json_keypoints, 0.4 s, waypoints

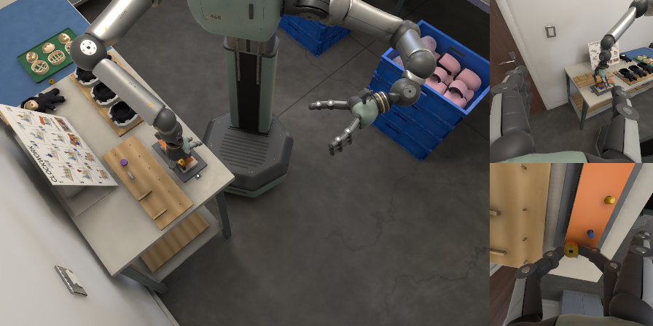R 477 -126 884, 1 -1 -100, -96 27 -1, 18, tips 0 -19 145, 23 96 135, 0 17 146, -23 99 132. L 438 345 1270, 52 -82 -25, -86 -51 -10, 126, tips 0 76 145, 23 -74 147, 0 -74 147, -23 -74 147. Base. Camera 1005 275 2175, -41 -12 -91, -25 97 -1
{"right": {"points": [476.5, -124.8, 1004.2, 495.5, -131.2, 884.4, 458.7, -120.8, 884.1], "thumb": [0.0, -19.4, 144.6], "index": [23.0, 95.7, 135.1], "middle": [0.0, 16.6, 145.7], "ring": [-23.0, 98.8, 131.9]}, "left": {"points": [375.8, 443.2, 1300.3, 375.2, 307.8, 1263.0, 500.2, 382.0, 1277.6], "thumb": [0.0, 75.8, 144.9], "index": [23.0, -74.1, 146.5], "middle": [0.0, -74.1, 146.5], "ring": [-23.0, -74.1, 146.5]}, "base": [0.0, 0.0, 0.000]}

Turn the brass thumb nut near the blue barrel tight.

{"right": {"points": [476.0, -125.1, 1004.5, 481.4, -137.5, 884.7, 472.4, -116.0, 884.3], "thumb": [0.0, -6.4, 139.6], "index": [23.0, 89.7, 139.7], "middle": [0.0, -0.2, 139.2], "ring": [-23.0, 88.8, 139.6]}, "left": {"points": [375.8, 443.1, 1300.4, 375.3, 307.7, 1262.9, 500.3, 381.9, 1277.7]}}
